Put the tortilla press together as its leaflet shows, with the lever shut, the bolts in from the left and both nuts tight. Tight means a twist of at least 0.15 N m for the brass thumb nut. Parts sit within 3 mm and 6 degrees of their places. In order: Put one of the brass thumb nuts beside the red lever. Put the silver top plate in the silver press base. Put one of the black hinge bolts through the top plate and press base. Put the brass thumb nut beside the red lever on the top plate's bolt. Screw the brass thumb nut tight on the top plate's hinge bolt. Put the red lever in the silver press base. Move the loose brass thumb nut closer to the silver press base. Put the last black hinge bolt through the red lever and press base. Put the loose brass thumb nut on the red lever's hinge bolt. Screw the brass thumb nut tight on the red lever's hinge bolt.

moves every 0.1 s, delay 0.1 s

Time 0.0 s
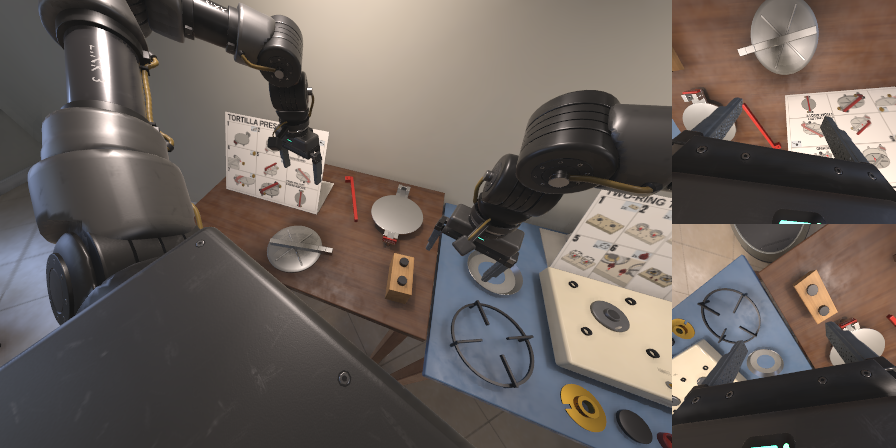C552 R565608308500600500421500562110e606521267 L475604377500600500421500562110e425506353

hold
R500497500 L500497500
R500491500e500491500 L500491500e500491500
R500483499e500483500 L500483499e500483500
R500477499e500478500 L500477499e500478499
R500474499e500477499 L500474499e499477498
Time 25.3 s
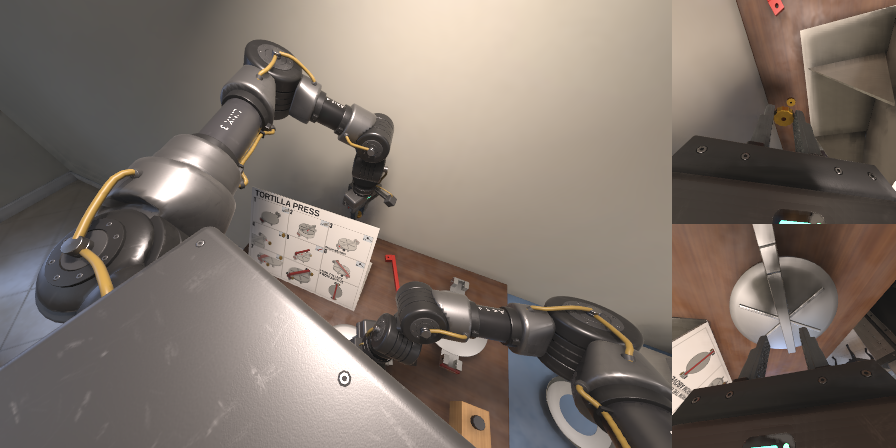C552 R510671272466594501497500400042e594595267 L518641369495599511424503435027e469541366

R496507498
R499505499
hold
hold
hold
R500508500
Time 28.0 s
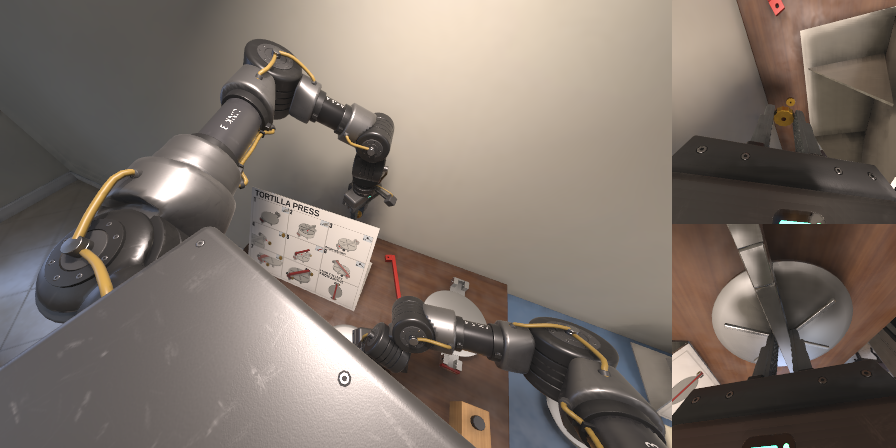C552 R508682272466594502495500400018e592604262 L518639369495599510426503433027e469540366

R519470500500492499500 L509450485499480499500e505462492
R534469501501486498500 L511446479499477499500e506456489
R546474501501480498500 L512451472499476499500e509457486
R554478502501477498500 L514466460499475499500e516469486
R556479503501477498500 L516482450499475499500e522482488
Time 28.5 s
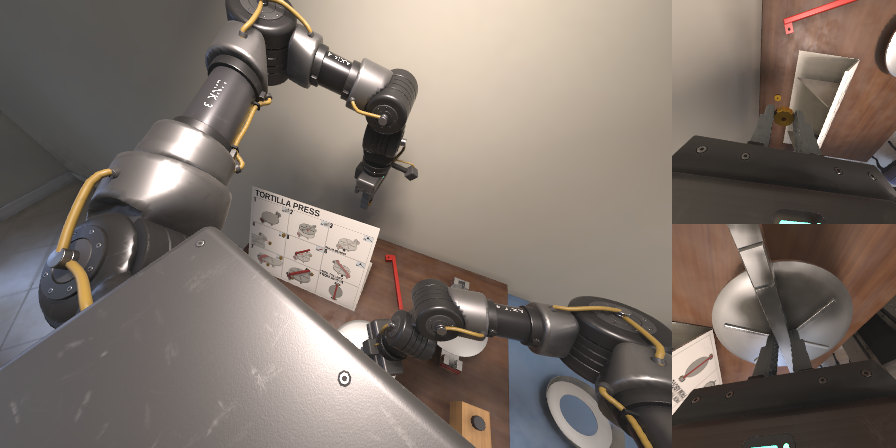C552 R522669272469595495516500401018e602589265 L523615359495600508455505411027e471521361

R557479503500476498500 L516493443498475499500e529484485
R556479502500476499500 L515498440498476500500e533488484
R557478502500476500500 L515500437498476500500e536496484
R557478502499476500500 L515502436498476499500
R555479503499477500500 L513507442498476500500
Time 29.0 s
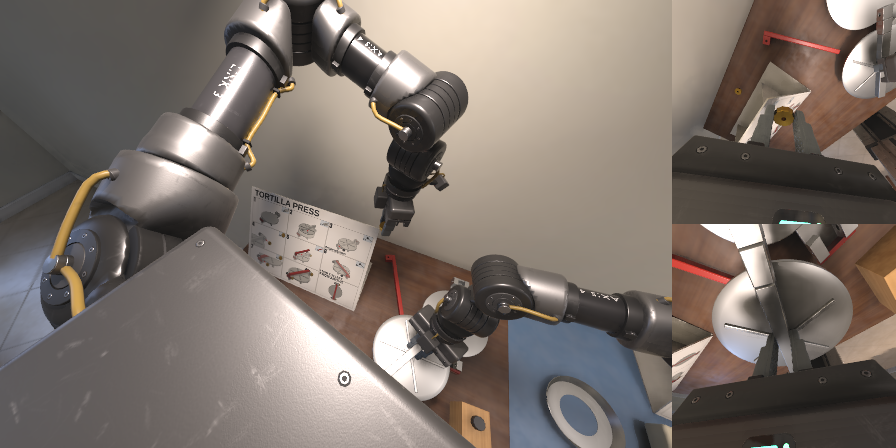C552 R552658273476596483558500419018e619570259 L531610329494600503500503400027e487514353

R555479503499477501500 L510516450498476500500
R554479503498477502500 L506532462498476500500
R549481503498480502500e508465494 L503547475498476500500
R536485503499485501500e502466499 L501556482497476500500
R524489502499490500500 L499560485497476500500
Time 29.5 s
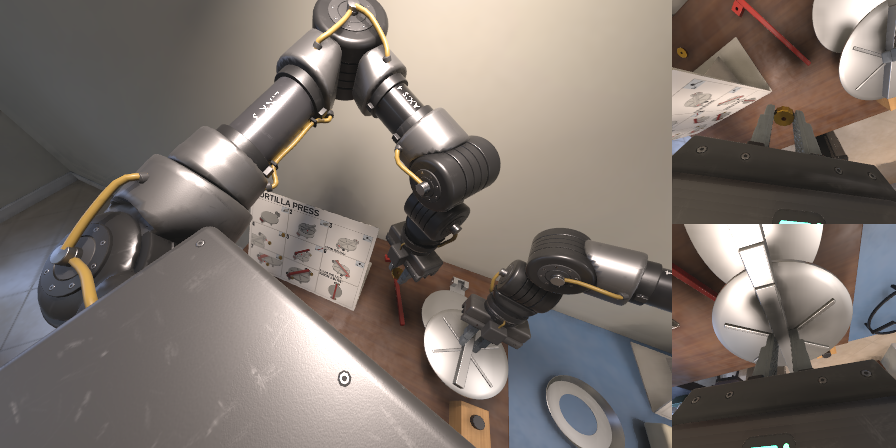C552 R581649275483594471587500450018e626554254 L536624306493600497543500410027e504527349

R511493501499495500500 L498561486498476501500
L498560485498476501500
L498561483498476502500
L497560484498476502500
L497556486498478502500
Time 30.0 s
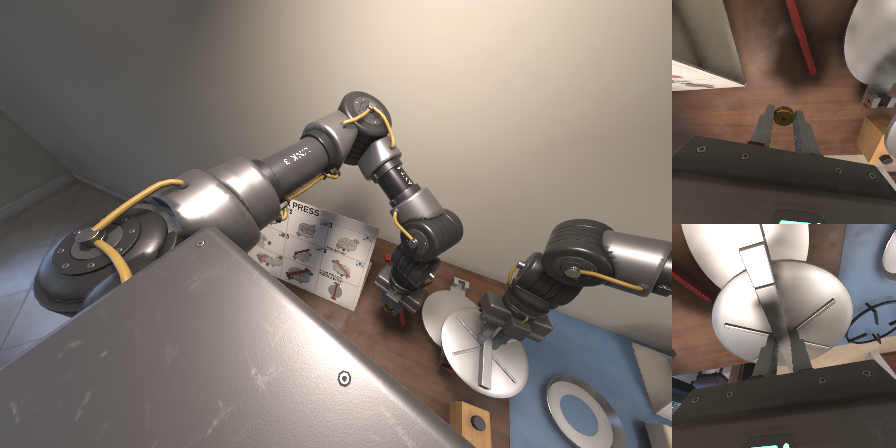C552 R587646275486594469591500459018e627547254 L536657297493599489579498438027e510558348

L496551488498481502500
L497539491499487501500
L498527495500493500500
L499518498500497500500
L499514499
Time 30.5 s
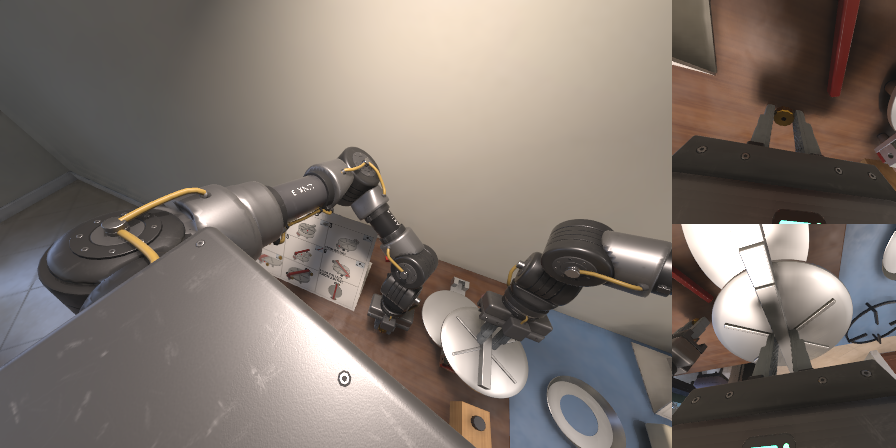C552 R587646275486594469591500459018e627548254 L535681291494599484593500464027e507581344

L500509500
L499506500
hold
hold
hold
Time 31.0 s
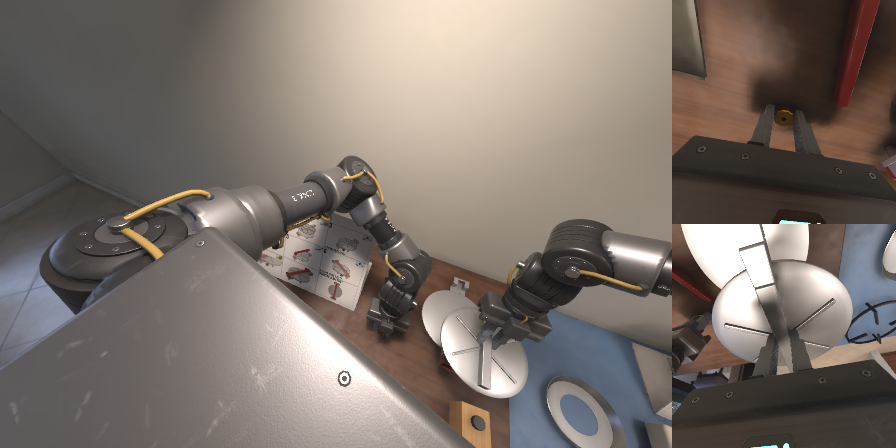C552 R587646275486594469591500459018e627548254 L534686291494599484594500465027e507584343

hold
hold
R499498500
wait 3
R501503507 L500500500500500500514
R502511517 L500500500500500500511
R503521530
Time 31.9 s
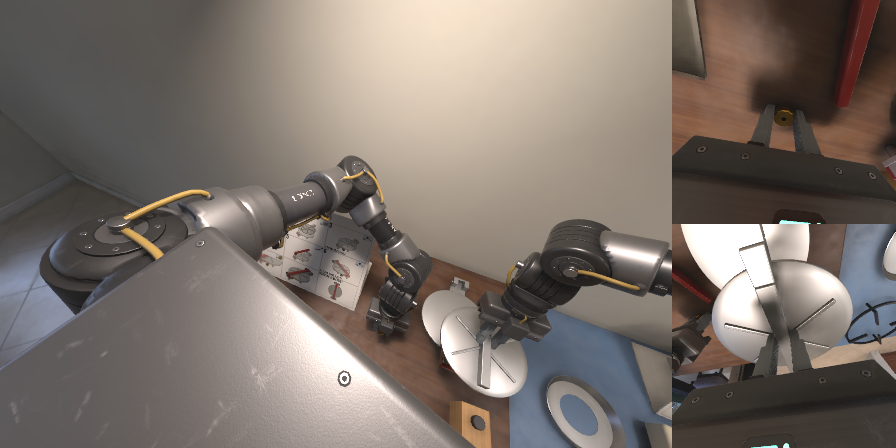C552 R588647276486594469591500459018e626548255 L534686291494599484594500465029e507584343

R504528540 L499499500
R504530541 L499495500
R503527536 L500490499
R502519522500500499500 L502480496499499500500
R501512509 L506473490497497499506e503483504
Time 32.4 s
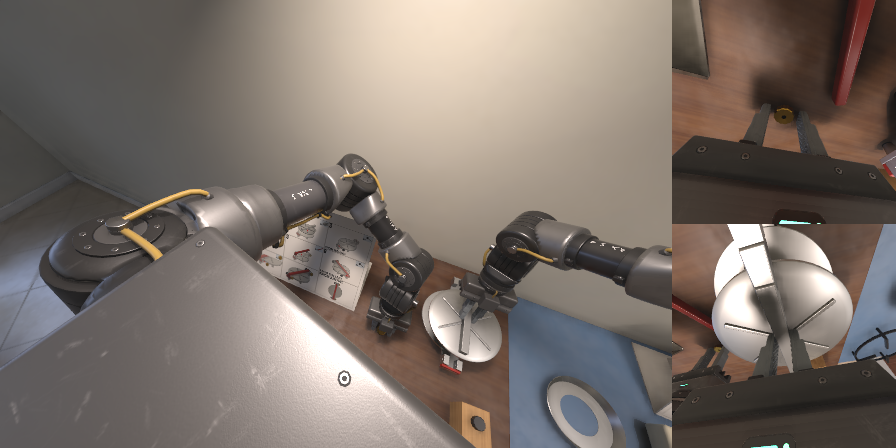C552 R590662295485594468591500459018e612560267 L534684291494598484594500465038e507583343

R501506502 L516472479493492498500e503487502
R500502500 L526475467489487497500e503496499
R500500499 L534479458485484497500
L538483453482483497500
L539484451481482498500
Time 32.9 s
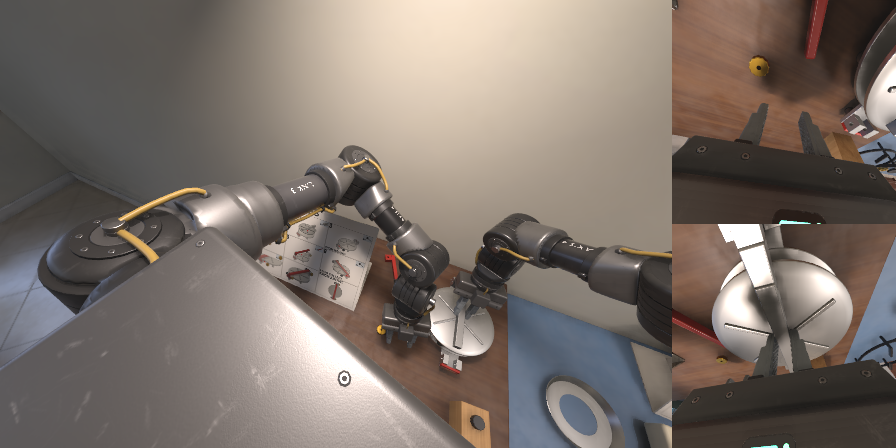C552 R590667298486594469591500459018e607564270 L545671278502595468598492483044e508580344

L540483451480482498500
L540482452480483499500
L539482453479483500500e504524481
L537484455479484501500
L535486457480486502500
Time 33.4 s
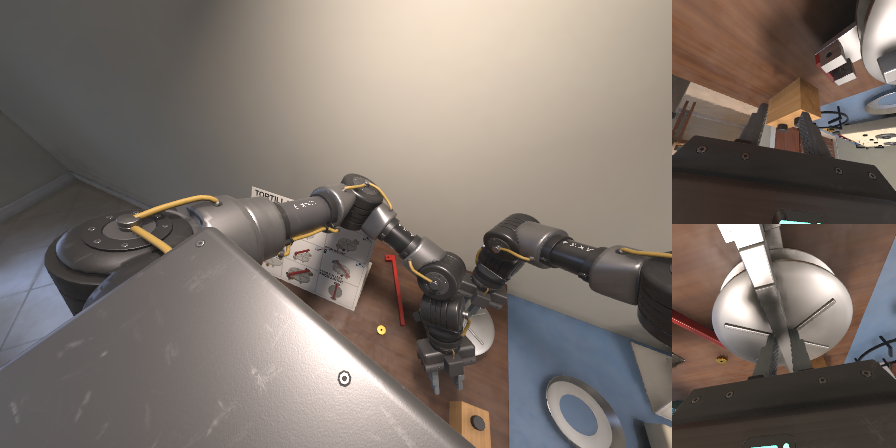C552 R590667297486594469591500459018e608564270 L567662252519577439598491519044e510592335

L526492468485490501500
L516498480491494500500
L507502490495497500500
L501504497
hold
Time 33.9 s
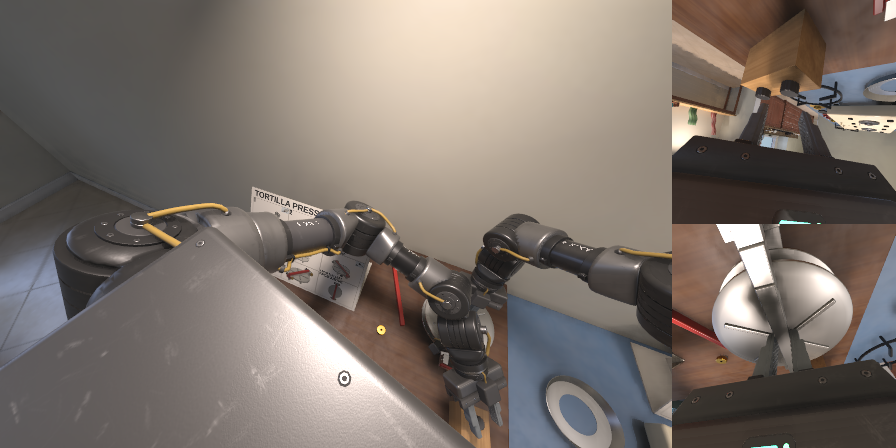C552 R590668298486594469591500459018e607564270 L579658237528562426594500535044e512602326

L499501501
hold
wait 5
L499499499
hold
hold
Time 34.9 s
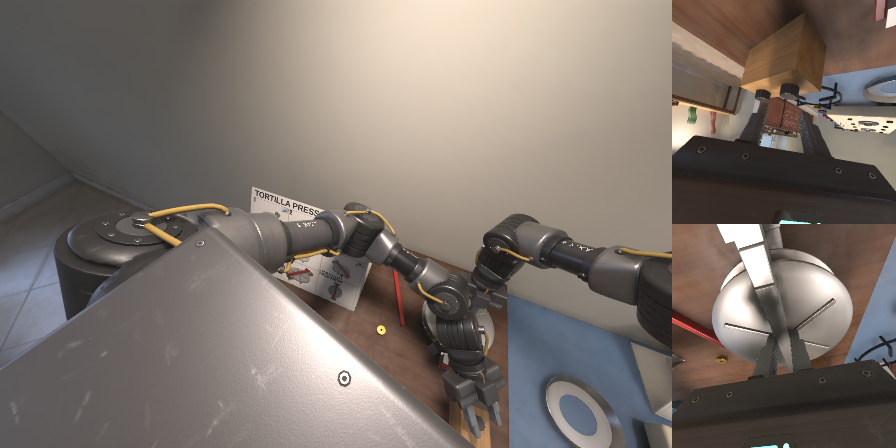C552 R590668297486594469591500459018e607564270 L579659237528561426593500536044e511602326

hold
R499498500
R499500500
R499501500501500500500
R499502500
R500502500
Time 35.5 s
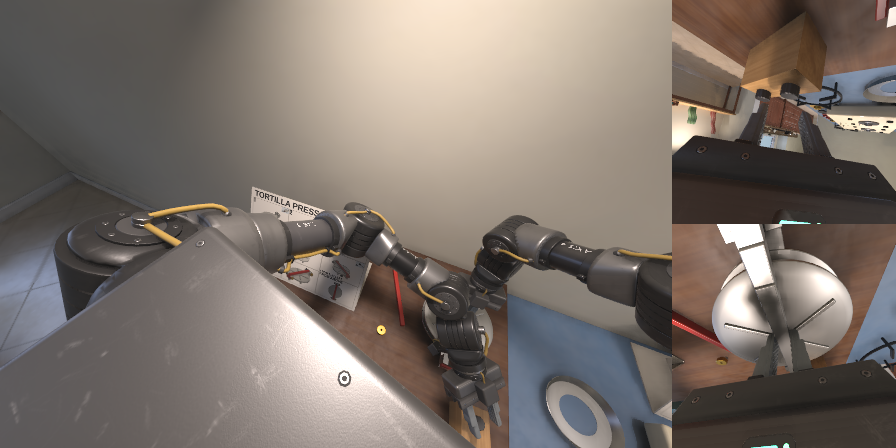C552 R590669298486594470591500459018e608565270 L579659237528561426593500536044e511602326

R500502500
R500502500
R499503500
R499503500
R500502500
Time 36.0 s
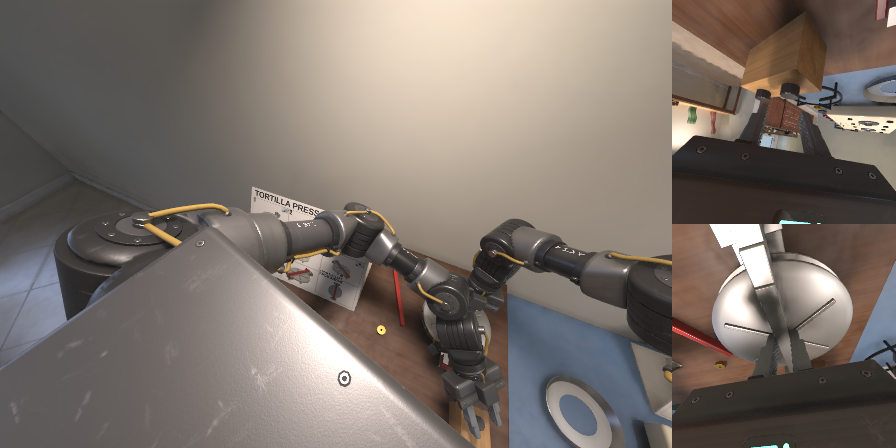C552 R590672298486594469591500459018e607567270 L579659237528561426593500536044e511602326

R500502501
R500501502
R500501502
R500501501
R500501500
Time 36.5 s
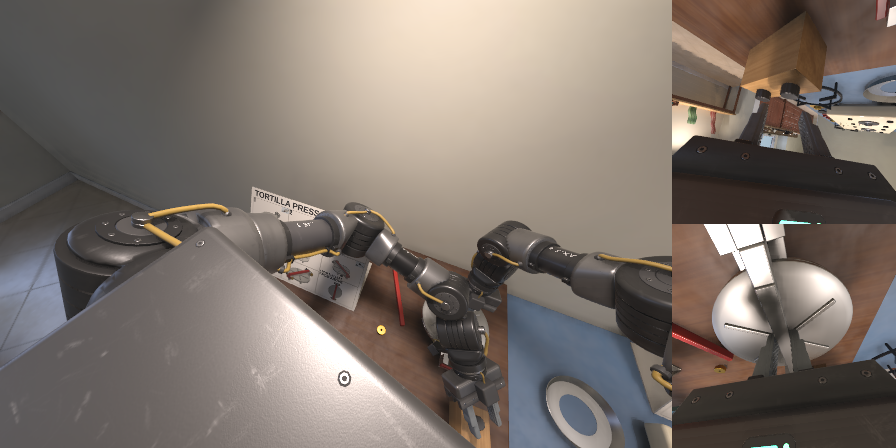C552 R590674298486594470591500459018e605569271 L579659237528561426593500536044e511602326

hold
hold
L500507500
L500513501
L500516500
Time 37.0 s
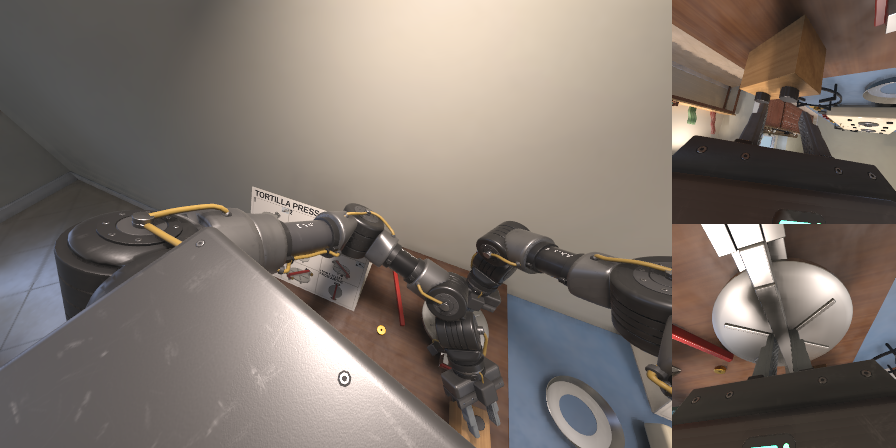C552 R590674298486594469591500459018e604570271 L579661238528562426593500536044e511603325

L500516500
L499511500
hold
hold
L500500499501500500460
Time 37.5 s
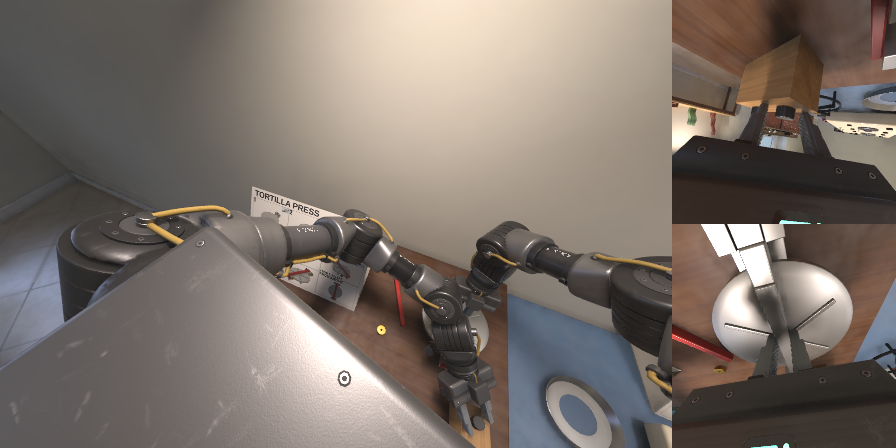C552 R590674298486594469591500459018e605570271 L579667238528561426593500536044e511606323

L500500499500500500460
L500499499500500500460
L500499500500500500472
hold
hold
R500500499500500500520 L499493500
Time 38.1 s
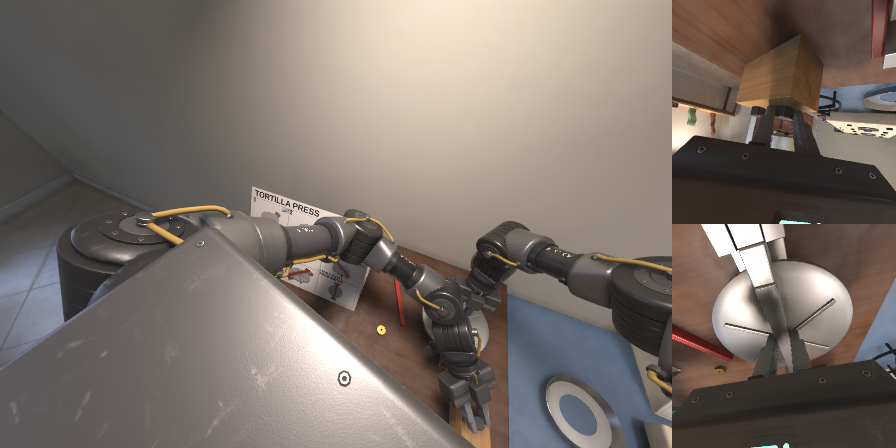C552 R590674298486594469591500459018e605570271 L579666238528562426593500536025e511606323

L499485499
R499499500 L499473499e505485510
R499498500 L499464501
R500493500 L498460504502501499500
R500488499500501500506 L494462508504502497500
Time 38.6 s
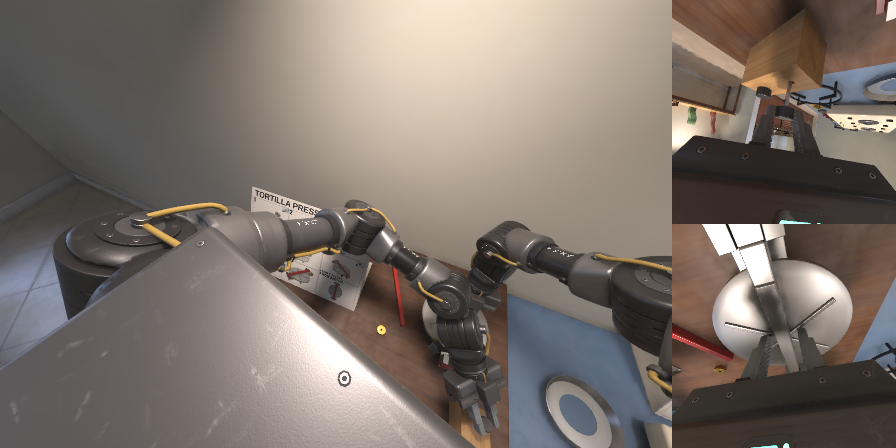C552 R590674298486594469591500459038e605570271 L579656238528562427593500536025e512600327

R499480493501505500500 L486472520510505492500
R498473484503510499500 L477482533515509488500
R497474468505519499500 L471489543520511485500
R495479455506528500500e559490442 L467494548523513484500
R491483449507533502500 L467495549524515485500
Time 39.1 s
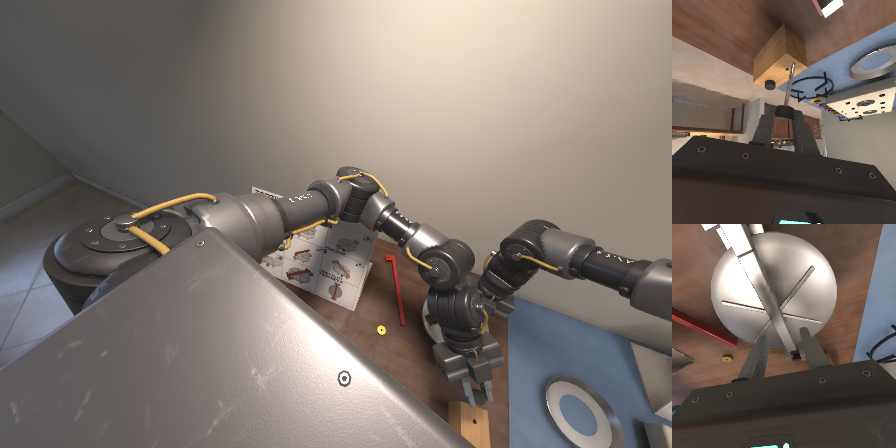C552 R590663291483596476583501445044e620562260 L570642251532572438595476522025e508586341

R484486451507535503500 L468495550524516486500e478465527
R469491462506536505500 L472498552523520489500
R454495477505536507500 L478501555522525491500
R445497494504536509500 L486505558519530494500
R442499507504536511500e493529500 L493508560516534497500
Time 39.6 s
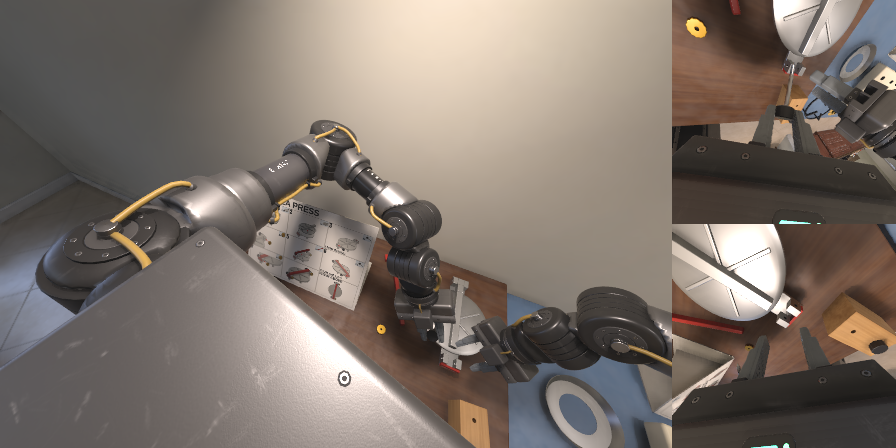C552 R576657270470595504532514406044e640567231 L554640280534585461585454474025e494569357

R444503516503536513500 L497510561514536499500
R447509520503536515500 L498510560513537500500
R451519519502535518500 L499510558511538499500e505476499
R458527518502534519500 L502512554509537496500e507482497
R466531527502532520500 L511521545506532490500e505500498
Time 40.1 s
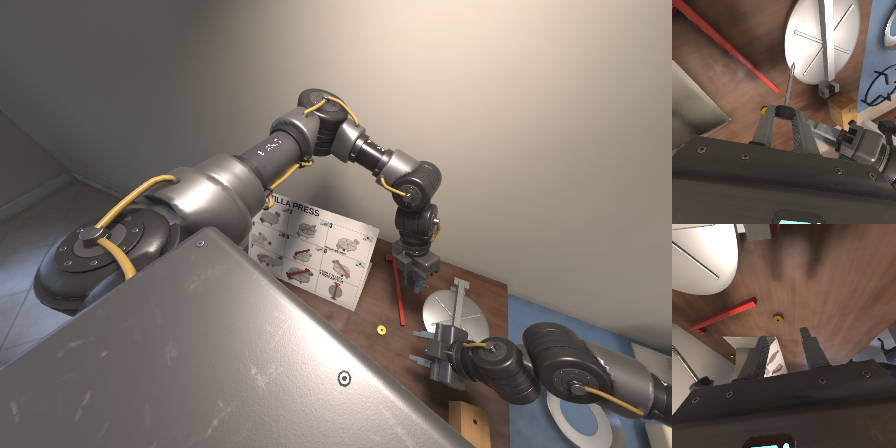C552 R547660277459585533463517409044e633589230 L552645312513594467544465417025e492556359

R473531535501528519500 L521531534503527483500e500517499
R482528532501520515500 L530539526501523476500e496529499
R489522523501513510500 L535543520500520472500e493540497
R495515512501507505500 L536544517501518470500e493546494
R499509503 L534541514502515471500
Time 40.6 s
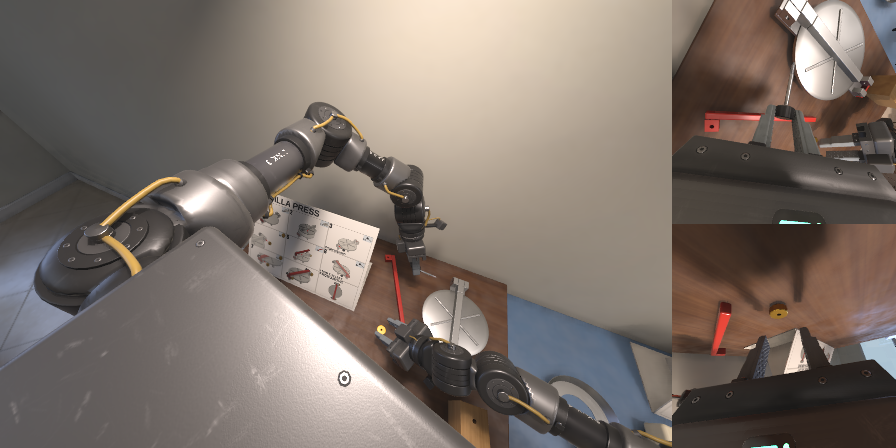C552 R534675291455572553424500435044e619614221 L564663330527589464487466407025e492566358

L526529510503511478500
L517520506503507485500
L509510503502503492500
L503503500500500497500
hold
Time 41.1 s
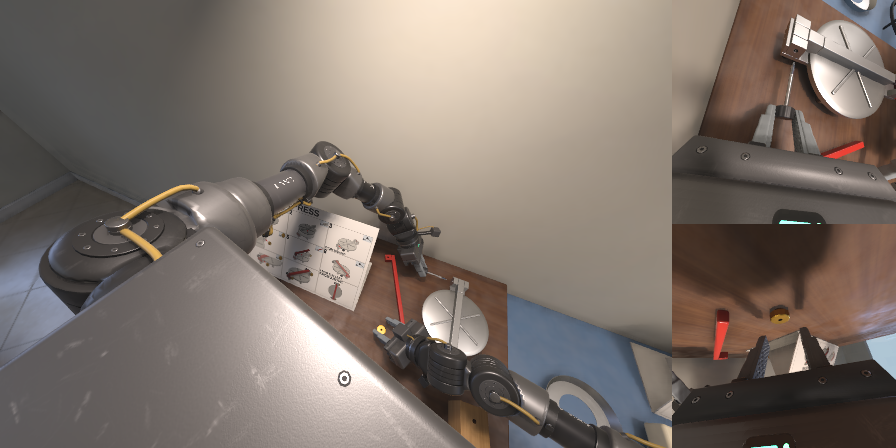C552 R533677292456571555422500437044e618615220 L576677336549577460459480411025e492582353

hold
hold
hold
L500500499
R500500500 L501500499
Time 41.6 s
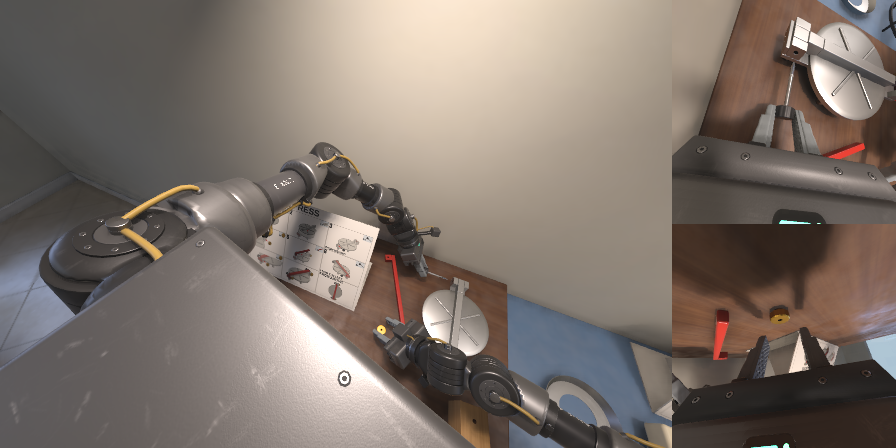C552 R533677292456571555423500437044e618615220 L576677336550577460460479411025e492583353

hold
hold
hold
R500506500
R500513500
R499517500
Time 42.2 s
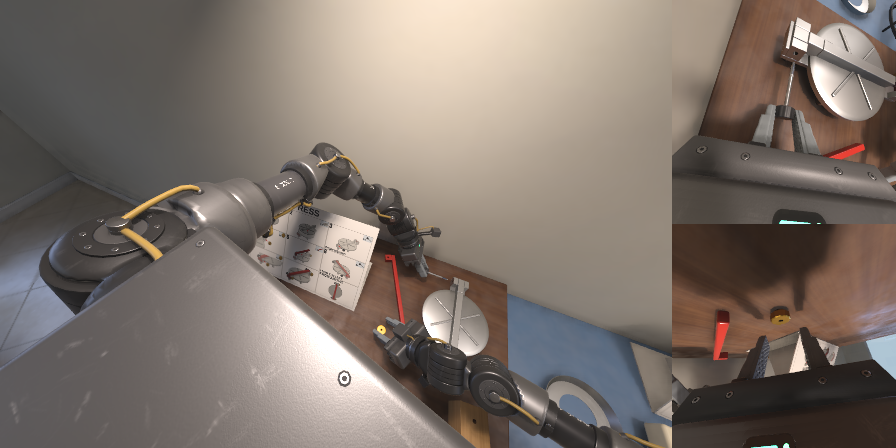C552 R534678292456571555423500437044e618616220 L576677336550577460460479411025e492583353

R500517500
R500511500
hold
hold
R500499500500500500460
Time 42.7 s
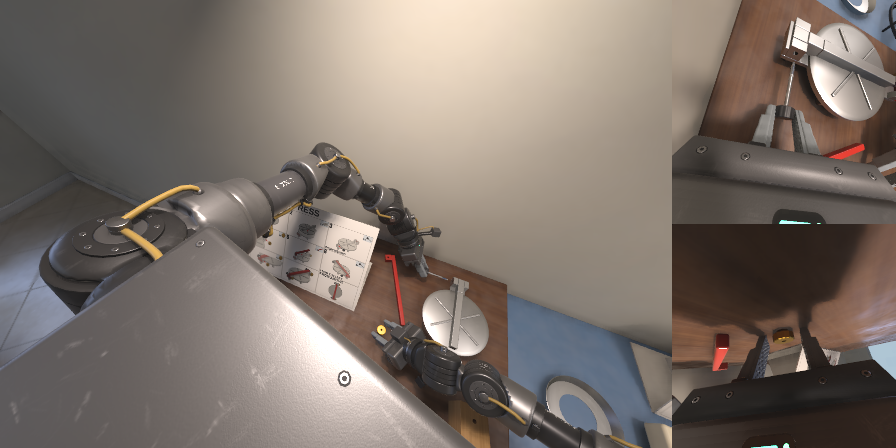C552 R533685293455571555423500437044e615619218 L576677336550577460460479411025e492583353

R500500500500500500460
R500500500500500500460
hold
R500500500500500500472
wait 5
R500493500
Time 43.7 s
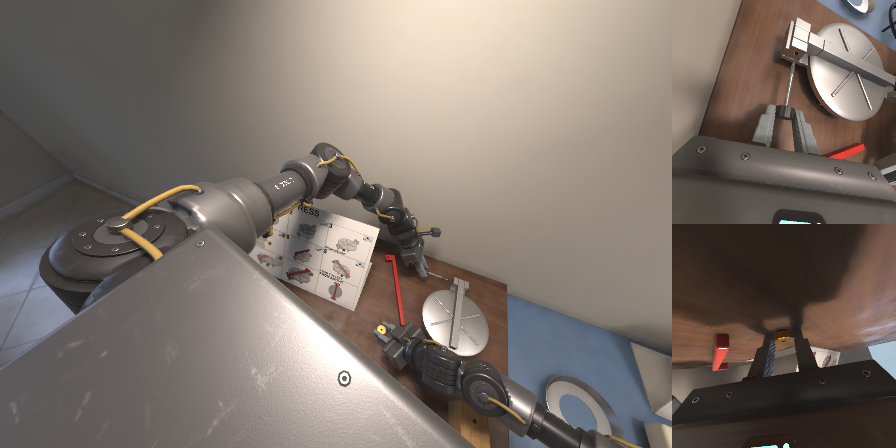C552 R533685293455571555423500437027e615619218 L576677336550577460460479411025e492583353

R501485499501499499500 L501500499
R504475495504494496500e515485503 L502500499
R507467489507487492500 L503500499
R514465482512478485500 L503500498
R519466477517471480500 L503500498
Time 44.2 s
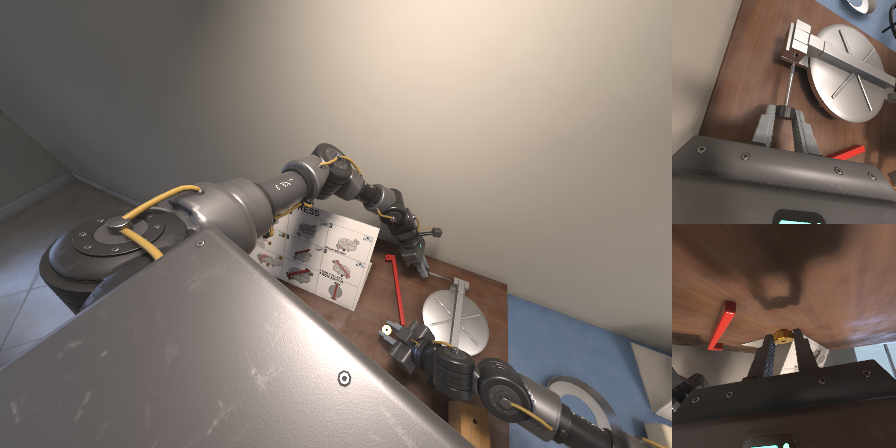C552 R536673289455571554432512427027e621613219 L577677335550577460460479411025e493583352

R523467477519468478500 L502500499
R527468481520467477500 L502500499
R533474488520466477500
R537481494521465477500e524463483
R542489500521466477500e520466482
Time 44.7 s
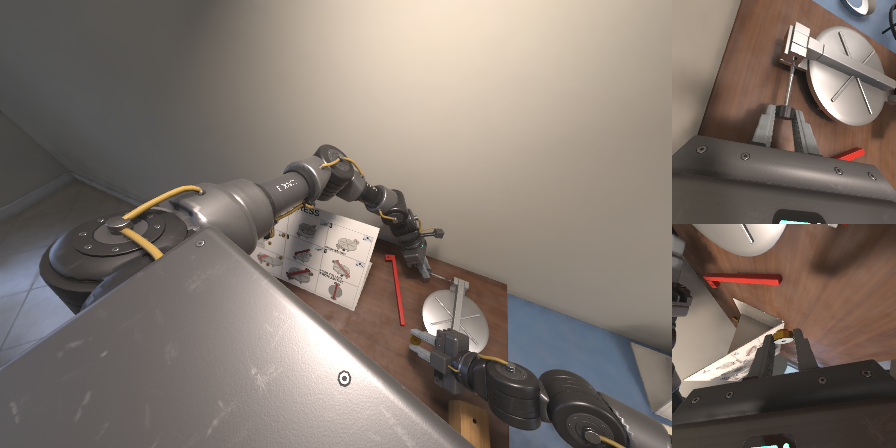C552 R551657280452571552498558419027e636595212 L578677335550577460460479411025e494583352

R547495505522467478500e515471481
R551499510522467478500
R554500514522467478500
R555500517522468478500
R556500517523468478500
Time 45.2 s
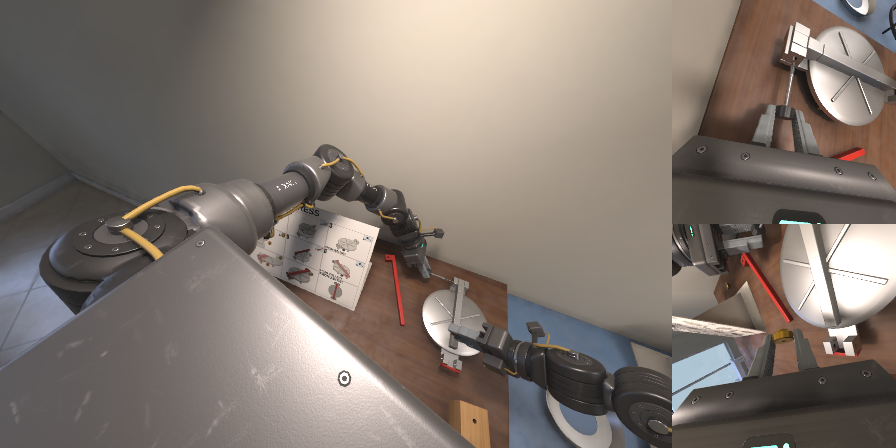C552 R578655285450570550565569468027e644579203 L578677335550577460460479411025e494583352

R557500516523468478500
R557501517524468477500
R548506520524469478500e500491516
R539513525525469478500e497497528
R529523532525469477500
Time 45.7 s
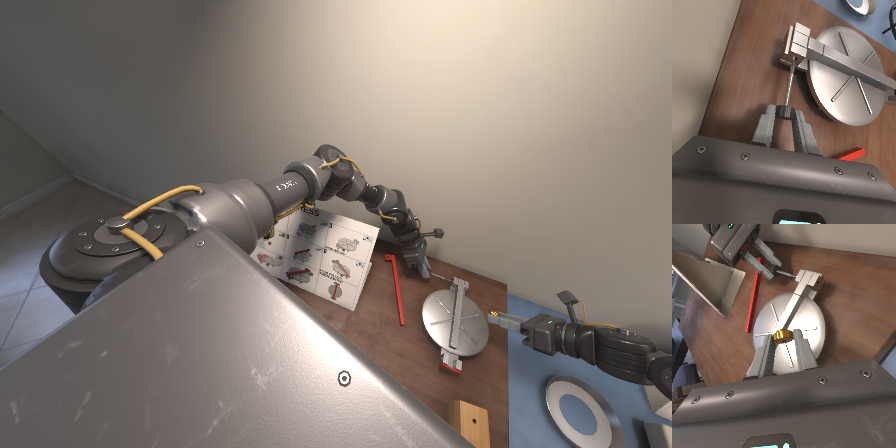C552 R606657295448569551585535540027e646572206 L578677335550577460460479411025e494583352

R520530538525469477500
R514534538525471478500
R512533537525472478500
R508527529520478482500
R503520522515484487500
